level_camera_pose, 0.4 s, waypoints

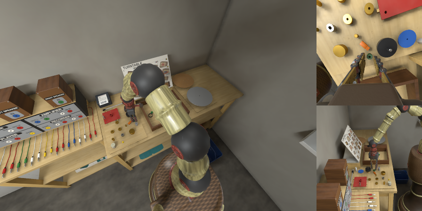R -200 846 492, 0 100 0, -19 0 98, 28. Base. Camera 899, 0 80 59, 100 0 0
R450712373500600500481500598028 B500500500

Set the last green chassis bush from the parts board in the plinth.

R450716373
